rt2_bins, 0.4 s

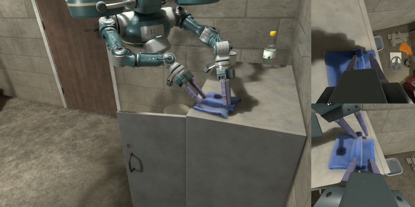R 460 92 942, 62 40 -67, 52 -85 -4, 37. L 547 166 946, 44 -12 -89, 51 -79 35, 37. Camera 1237 -397 1435, -82 29 -49, 36 93 -7

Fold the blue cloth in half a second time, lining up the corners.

0 139 113 129 128 128 128 96 138 113 131 124 116 128 96
